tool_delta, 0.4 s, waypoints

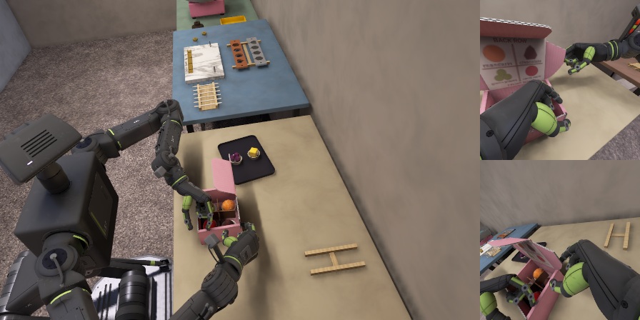R -77 794 538, -34 48 81, 92 0 39, 24, tips 15 20 124, 15 74 125, 6 44 74, -10 40 66, -21 39 59. L -192 837 587, 0 70 -71, -100 3 3, 23, tips 15 -20 124, 16 -73 126, 6 -43 74, -10 -40 66, -21 -39 59. Base. Camera 923, -6 69 72, 100 8 0

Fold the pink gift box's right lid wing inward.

R504473510501500501499t500500500i500499501m500500500r500500500l500500500 L495501506498499498501t500500500i496498500m500500500r500500500l500500500 B500500500
